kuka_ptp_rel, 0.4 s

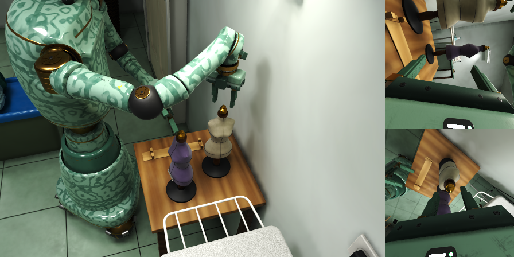R joints 101 34 -77 76 135 -135 -150, 575 -241 358, 2 -6 -100, 88 -48 5, 51. L joints 19 15 -55 93 -71 19 -31, 396 -117 128, 35 -94 -2, -32 -14 94, 110. Torso joints 314. Base. Camera 428 -1039 1093, 4 68 -74, 100 -3 3

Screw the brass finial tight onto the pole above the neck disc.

R: PTP_REL {A1 -5.56, A2 0.04, A3 4.59, A4 -0.90, A5 -3.25, A6 0.76, A7 -11.88}
